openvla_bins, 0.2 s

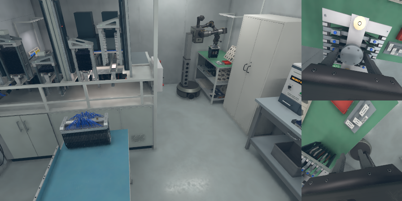R 1321 -1071 3668, 4 85 52, -45 48 -75, 40. L 1379 -1196 3910, 0 86 51, 10 51 -86, 77. Base. Camera 1252, -1 -86 -51

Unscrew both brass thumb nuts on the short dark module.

128 128 128 128 128 128 92 129 116 121 128 133 131 178 128 128 128
